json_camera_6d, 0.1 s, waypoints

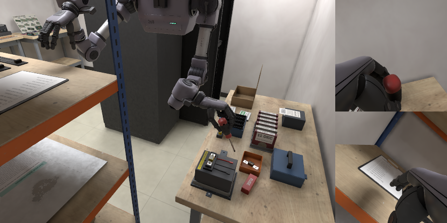R -408 -254 821, -12 95 30, -32 25 -91, 96, tips 15 -12 123, 26 105 124, 5 106 125, -16 106 122, -40 102 103. L 224 61 829, 36 93 12, -90 31 31, 25, tips 15 -27 124, 22 -67 125, 5 -66 125, -12 -43 56, -28 -40 51. Base. Camera 755, 0 -85 -52
{"right": {"position": [-0.408, -0.254, 0.821], "rotation": [0.938, 0.206, -0.277, -0.325, 0.253, -0.911], "gripper": 0.096, "thumb": [0.015, -0.012, 0.123], "index": [0.026, 0.105, 0.124], "middle": [0.005, 0.106, 0.125], "ring": [-0.016, 0.106, 0.122], "little": [-0.040, 0.102, 0.103]}, "left": {"position": [0.224, 0.061, 0.829], "rotation": [-0.252, 0.224, -0.941, -0.899, 0.306, 0.314], "gripper": 0.025, "thumb": [0.015, -0.027, 0.124], "index": [0.022, -0.067, 0.125], "middle": [0.005, -0.066, 0.125], "ring": [-0.012, -0.043, 0.056], "little": [-0.028, -0.040, 0.051]}, "base": [0.000, 0.000, 0.000]}

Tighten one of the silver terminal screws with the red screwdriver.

{"right": {"position": [-0.408, -0.254, 0.821], "rotation": [0.938, 0.204, -0.280, -0.328, 0.259, -0.908], "gripper": 0.096, "thumb": [0.015, -0.012, 0.123], "index": [0.026, 0.105, 0.124], "middle": [0.005, 0.106, 0.125], "ring": [-0.016, 0.106, 0.122], "little": [-0.040, 0.102, 0.103]}, "left": {"position": [0.196, 0.050, 0.794], "rotation": [0.089, 0.058, -0.994, -0.968, 0.242, -0.073], "gripper": 0.010, "thumb": [0.020, -0.064, 0.108], "index": [0.020, -0.048, 0.118], "middle": [0.005, -0.048, 0.117], "ring": [-0.012, -0.043, 0.056], "little": [-0.027, -0.039, 0.052]}, "base": [0.000, -0.001, 0.000]}
